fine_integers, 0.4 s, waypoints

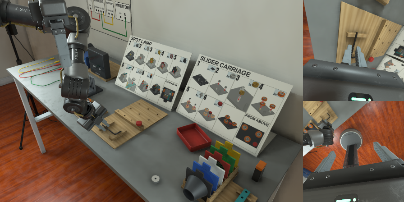R 360 -141 476, 0 0 -100, 0 -100 0, 110. L 466 86 40, 47 18 -86, 81 31 50, 13. Base. Camera 346 -700 680, 33 77 -55, 92 -40 0
36003,-14150,47616,-31405,-8,7,11000,46582,8564,4004,15671,22940,6164,1268,0,0,0

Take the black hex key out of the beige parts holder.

36038,-14075,47624,-31409,-6,7,11000,47528,9145,2113,15642,22969,6120,1268,-1,0,1
